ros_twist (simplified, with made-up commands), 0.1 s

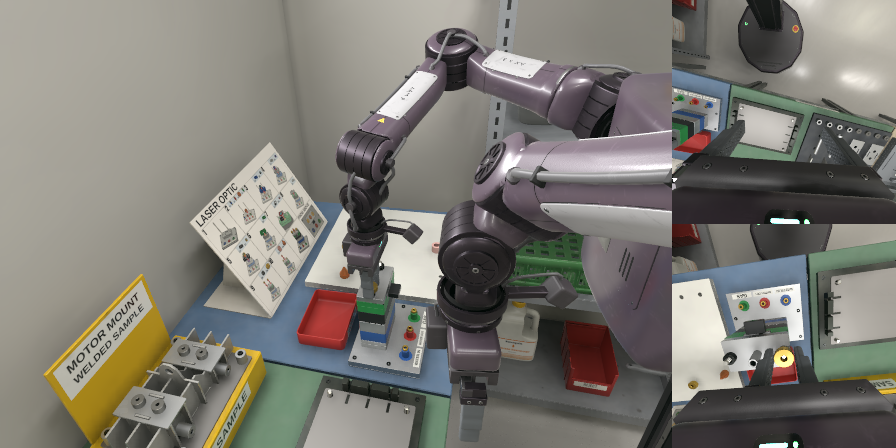R 459 -187 171, -1 0 -100, 21 98 0, 29. L 323 131 303, 0 0 -100, 0 100 0, 110. Base. Camera 387 491 782, 15 -82 -56, -99 -12 -9

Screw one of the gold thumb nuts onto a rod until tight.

right_twist: {linear: {x: 0.002, y: 0.006, z: 0.000}, angular: {x: 0.00, y: 0.00, z: 0.00}}
right_gripper: {position: 0.041}
left_twist: {linear: {x: 0.001, y: 0.004, z: -0.001}, angular: {x: 0.00, y: 0.00, z: 0.00}}
left_gripper: {position: 0.110}
cmd_vel: {linear: {x: 0.000, y: 0.000}, angular: {z: 0.00}}
